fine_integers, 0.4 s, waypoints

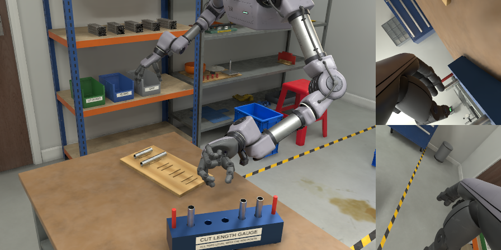R 322 -453 63, 0 0 -100, 100 0 0, 96, tips 15 -12 123, 26 105 124, 5 106 125, -16 106 122, -40 102 103. L 419 591 117, 28 95 -13, -95 29 9, 25, tips 14 -27 125, 22 -66 125, 5 -67 125, -11 -40 63, -27 -39 56. Base. Camera 789 1317 631, -33 -85 -41, -94 35 2
32231,-45335,6325,22212,22213,-14,9600,1500,-1205,12306,2592,10542,12444,500,10633,12532,-1610,10618,12174,-3972,10202,10318,41906,59064,11677,-10187,14998,10068,2499,1440,-2660,12462,2221,-6647,12518,500,-6671,12530,-1139,-4035,6325,-2730,-3850,5578,0,0,0

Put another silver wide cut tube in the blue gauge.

32237,-45270,6321,22223,22215,2,9600,1499,-1201,12307,2591,10539,12445,500,10631,12533,-1610,10615,12175,-3972,10200,10320,45251,50830,11934,-9959,19431,8186,2533,1446,-2630,12465,2265,-6656,12518,500,-6704,12526,-1144,-4059,6567,-2718,-3710,5955,-5,-11,-1
